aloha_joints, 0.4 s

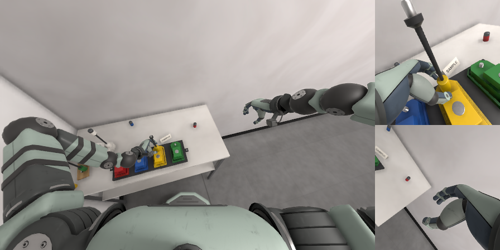R joints 169 48 6 126 24 -7 -53, 449 -271 1131, 0 0 -100, 91 42 0, 43, tips 13 11 104, 20 67 106, 6 67 105, -8 34 55. L joints 97 44 14 121 -31 43 -40, 421 187 876, 12 -48 -87, -97 -24 0, 42, tips 13 -12 104, 20 -66 105, 5 -66 105, -9 -34 55. Torso joints 834. Base. Head 0 56. Camera 125 0 1555, 56 0 -83, 0 -100 0
[1.695, 0.770, 0.245, 2.110, -0.541, 0.746, -0.700, 0.52, 0.013, -0.012, 0.104, 0.020, -0.066, 0.105, 0.005, -0.066, 0.105, -0.009, -0.034, 0.055, 2.946, 0.837, 0.099, 2.204, 0.411, -0.127, -0.930, 0.54, 0.013, 0.011, 0.104, 0.020, 0.067, 0.106, 0.006, 0.067, 0.105, -0.008, 0.034, 0.055, 0.834, 0.000, 0.000, 0.000, -0.002, 0.977]

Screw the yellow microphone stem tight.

[1.696, 0.768, 0.246, 2.103, -0.535, 0.741, -0.692, 0.52, 0.013, -0.012, 0.104, 0.020, -0.066, 0.105, 0.005, -0.066, 0.105, -0.009, -0.034, 0.054, 2.945, 0.836, 0.100, 2.204, 0.411, -0.127, -0.930, 0.54, 0.013, 0.011, 0.104, 0.020, 0.067, 0.106, 0.006, 0.067, 0.105, -0.008, 0.034, 0.056, 0.834, 0.000, 0.000, 0.000, -0.002, 0.977]
